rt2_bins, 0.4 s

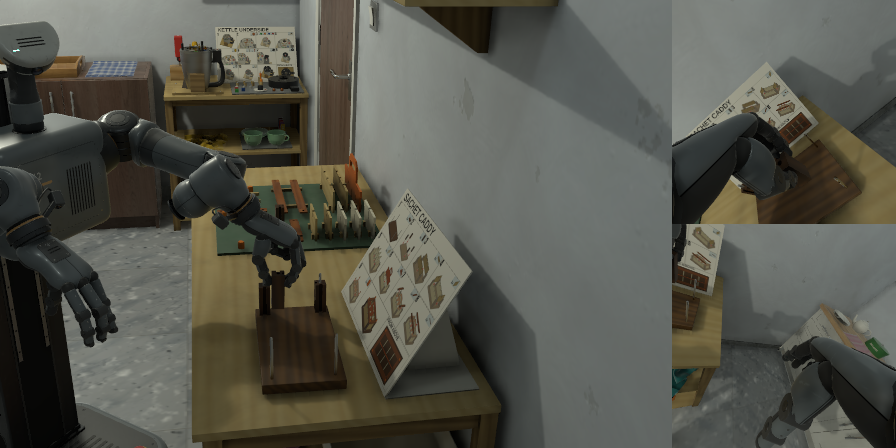R 535 -336 273, 0 0 -100, 100 0 0, 96, tips 17 -13 122, 29 106 123, 6 107 125, -18 107 121. L 671 17 222, 0 0 -100, -80 -60 0, 19, tips 16 -28 123, 25 -64 125, 6 -64 125, -13 -42 56. Base. Camera 1363 -1010 879, -45 80 -40, 87 49 2

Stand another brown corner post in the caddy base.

0 128 128 128 128 128 128 0 128 128 128 128 128 128 128 128 128 128 128 128 135 99 112 129 128 133 244 128 128 128 128 128 128 128 128 128 128 128 128 128 128 128
